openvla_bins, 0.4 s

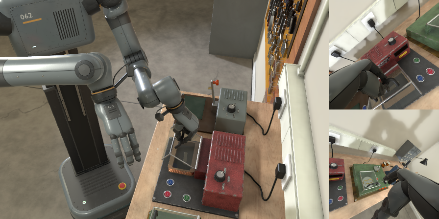R -107 92 829, 1 71 71, 45 63 -64, 96, tips 17 -13 122, 29 106 123, 6 107 125, -18 107 121. L 62 105 1102, -21 65 73, -95 -31 -1, 0, tips 17 -39 123, 24 -53 125, 6 -44 67, -13 -41 60. Camera 1008, -1 -70 -71

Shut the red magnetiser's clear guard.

128 128 128 128 128 128 255 128 128 128 128 128 128 128 128 128 128 128 128 112 139 145 118 158 98 0 128 128 128 128 128 128 128 128 128 128 128 128
